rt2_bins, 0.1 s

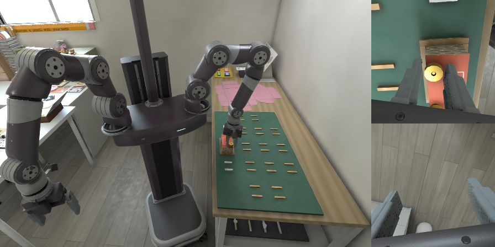R 341 -410 1034, 0 0 -100, 0 100 0, 94. L 108 368 876, -1 0 -100, -63 -78 0, 33. Base. Camera 792 -99 1621, -77 23 -59, 33 94 -5

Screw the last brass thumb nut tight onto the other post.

0 128 128 128 128 128 128 0 128 128 128 129 128 170 166 128 128 128
